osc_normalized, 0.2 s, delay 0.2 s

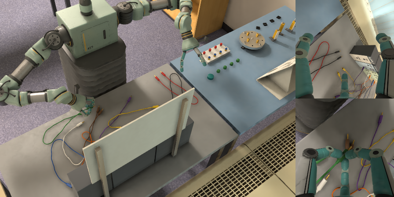R 309 -177 898, 5 57 -82, 90 34 29, 10, tips 0 -14 132, 9 5 131, -12 8 132. L 509 380 1099, 73 -9 -67, 67 -7 74, 142, tips 0 82 147, 71 -41 147, -71 -41 147. Base. Camera 1300 -538 2317, -49 37 -79, 57 82 3

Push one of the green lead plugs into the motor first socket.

[0.157, -0.087, 0.101, 0.020, -0.013, -0.227, 1.00, 0.000, 0.000, 0.000, 0.009, -0.001, 0.004, 0.000, 0.000, 0.000, 0.000, 0.000, 0.000, 0.000, 0.000, 0.000, -1.00, 0.000, 0.000, 0.000, 0.000, 0.000, 0.000, 0.000, 0.000, 0.000, 0.000, 0.000, 0.000]
